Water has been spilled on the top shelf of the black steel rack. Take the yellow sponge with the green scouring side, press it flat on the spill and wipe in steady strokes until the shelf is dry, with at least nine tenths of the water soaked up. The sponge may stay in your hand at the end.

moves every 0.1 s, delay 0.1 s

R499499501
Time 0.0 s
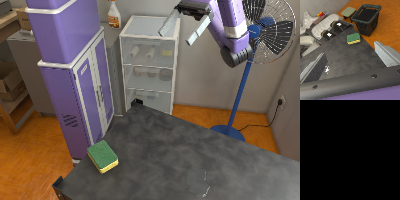C539 R516579416441556442436511576110e589618469

R495501496501500499500e502496497
R488505488502500498500e505489493
R480510480504500497500e510481489
R475515475505500496500e505479484
R473519472506500495500
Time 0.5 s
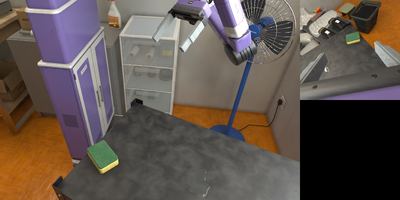C539 R508583408443562445437510577110e591611464

R471522471506500494500
R470524470506500494500
R471526471506500495500
R472527472506500495500
R472528472506500494500e475494481
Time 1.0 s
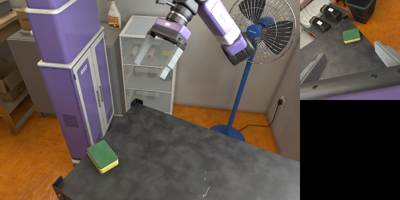C539 R494596393450573453437507578110e584606454

R473529472506500494500e474494482
R473530473506500495500e474493484
R474531474506500495500e474492485
R475532475506500494500e472492485
R475533476506500494500
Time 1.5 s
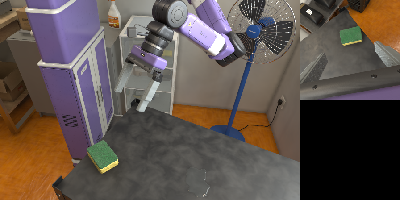C539 R480613378458583463438504579110e570602444

R476534477506500495500
R478534479506500495500
R481532483505500495500
R484528487504500496500
R489522491503500497500
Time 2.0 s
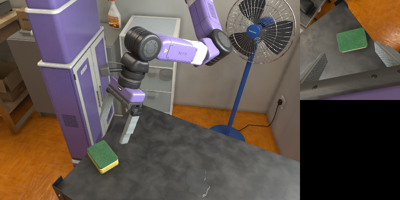C539 R469632366467590473439501579110e554597437

R493513496
R497505500
R500500501500500500500
hold
hold
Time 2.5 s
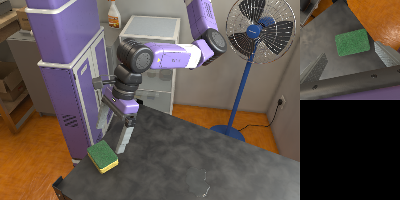C539 R467637364468592476439500579110e549596436

R497504501
R494513500
R491522498
R489526496e486510504
R489526496
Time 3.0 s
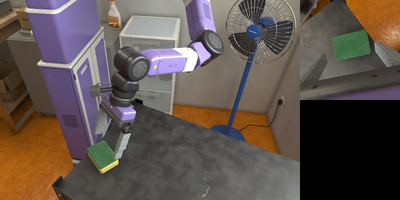C539 R464644363468592476439500579110e547597437

R491523497
R494517497
R495512498
R497506499
R499502500
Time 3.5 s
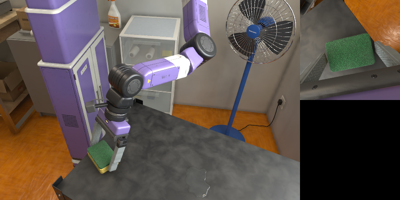C539 R460655361468592476439500579110e541600438

hold
R500498501500500500467
hold
hold
hold
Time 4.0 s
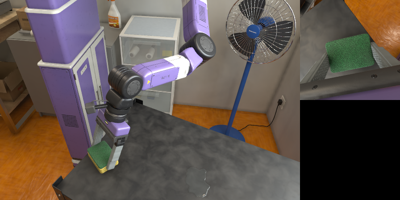C539 R460655361468592476439500579078e541600438

hold
hold
hold
hold
hold
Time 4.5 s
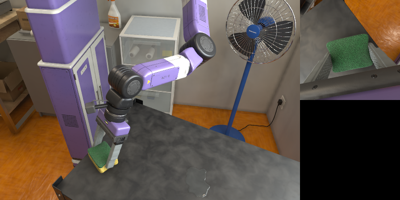C539 R460655361468592476439500579078e541600438

R500498501
hold
hold
R500497501
R504490501500498500500
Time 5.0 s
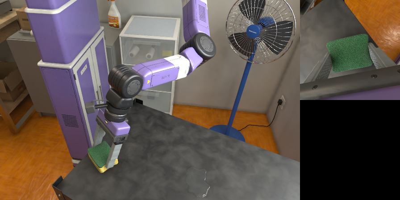C539 R460655361468592476439500579078e541600438

R511483500500496500500
R522481498500494500500
R532482498500493500500
R541485497500492500500
R545489497500492500500e528507507
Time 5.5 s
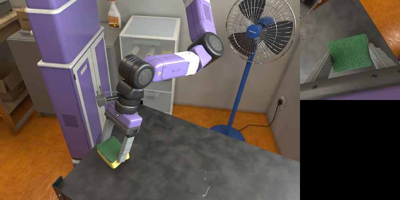C539 R471647360471592473432500573078e548600438

R546492497500492500500
R547495497500491500500
R547496496500491499500
R547498496501491499500
R547500496500491500500e522507511
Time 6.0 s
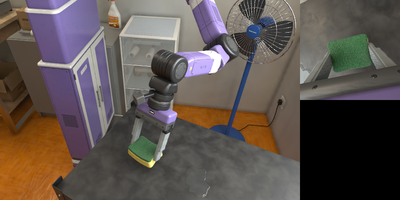C539 R496644358476592468421500561078e564603443

R547501497500492500500e521508513
R547502497500492500500e520506512
R547502496500491500500e520505512
R546504497500491500500e518505512
R544504497500492499500e516504511
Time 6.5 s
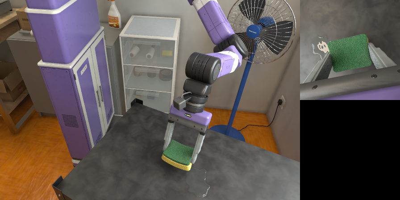C539 R522646355481592465412500547078e575607450

R537505497500493499500
R528506498500494500500
R516503500
hold
hold
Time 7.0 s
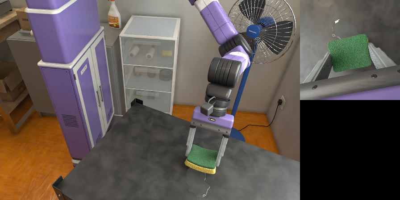C539 R538649354485592463407500538078e582608454

hold
hold
hold
R499498500
hold
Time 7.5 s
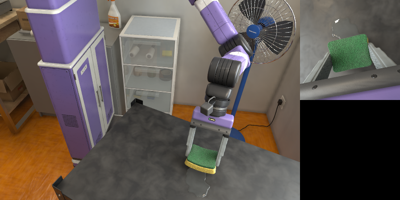C539 R537649354485592463407500538078e582608454

hold
hold
R500508501
R500516501
R500517501
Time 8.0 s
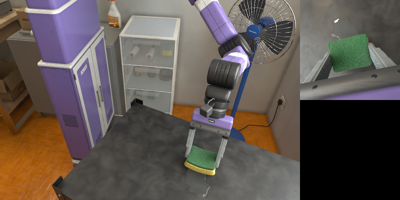C539 R537651354485592463408500538078e581609454

R499511499
R496505492
R492502483
R490500478
R489499477
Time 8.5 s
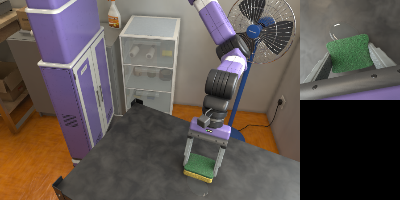C539 R535656349485592463408500538078e579608453

R489499478
R489500478
R490499478
R491499478
R493499477
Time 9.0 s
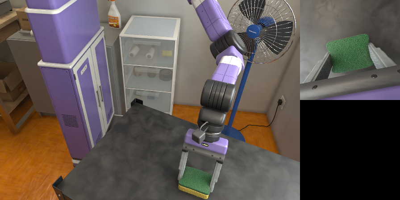C539 R530656337485592464408500538078e570600443

R497499479
R505499495
R512499512
R514499522e523521517
R511500525
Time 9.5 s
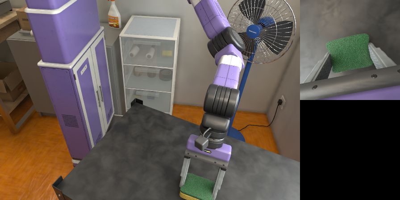C539 R532656334485592463408500538078e566596440

R510500525
R510500525
R510499526
R510499526
R510500526
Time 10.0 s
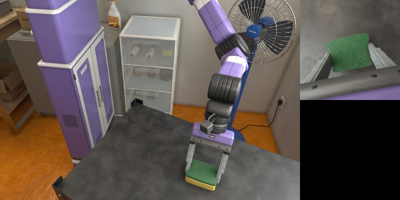C539 R537656346485592463407500538078e577606449

R510498524
R507491519
R504483513
R502475513
R503470517e508498504
